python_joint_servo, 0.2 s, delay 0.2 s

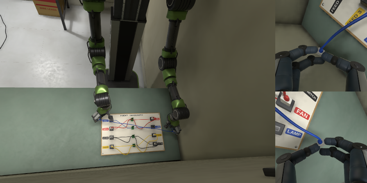R joints -6 7 92 10 -99 61, 558 -211 80, 37 -39 -85, 46 -71 53, 3, tips 0 -11 129, 12 15 131, -12 2 127. L joints 6 22 71 3 -97 25, 664 310 82, 50 28 -82, -69 -43 -58, 0, tips 0 9 128, 12 -15 131, -12 2 127. Torso joints 715. Base. Camera 844 -161 1162, -40 20 -89, 8 98 18
right.servo_j([-0.107, 0.124, 1.606, 0.167, -1.723, 1.072])
right.gripper.move(0.003)
right.move_thumb(0.000, -0.011, 0.129)
right.move_index(0.012, 0.015, 0.131)
right.move_middle(-0.012, 0.002, 0.127)
left.servo_j([0.109, 0.386, 1.242, 0.054, -1.691, 0.435])
left.gripper.move(0.000)
left.move_thumb(0.000, 0.009, 0.128)
left.move_index(0.012, -0.015, 0.131)
left.move_middle(-0.012, 0.002, 0.127)
torso.move(0.715)
base.move(0.000, 0.000, 0.000)

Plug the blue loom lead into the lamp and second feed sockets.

right.servo_j([-0.106, 0.125, 1.626, 0.168, -1.743, 1.075])
right.gripper.move(0.000)
right.move_thumb(0.000, -0.005, 0.127)
right.move_index(0.012, 0.004, 0.124)
right.move_middle(-0.012, 0.003, 0.128)
left.servo_j([0.108, 0.384, 1.265, 0.054, -1.710, 0.438])
left.move_thumb(0.000, -0.003, 0.122)
left.move_index(0.012, 0.006, 0.115)
left.move_middle(-0.012, 0.006, 0.123)
torso.move(0.698)
